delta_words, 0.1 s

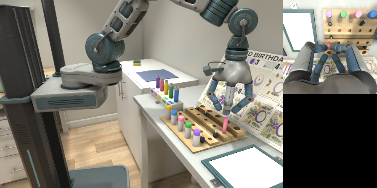R 273 280 548, 0 100 0, 42 0 91, 26, tips 0 -23 157, 22 0 157, 0 22 157, -23 0 157. Base. Camera 406, -1 38 92, 100 3 0

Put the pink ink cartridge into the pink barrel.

R right 2 down 5 near 3 tipaway 0 close 1t500500500i501500500m500500500r500500500 B500500500
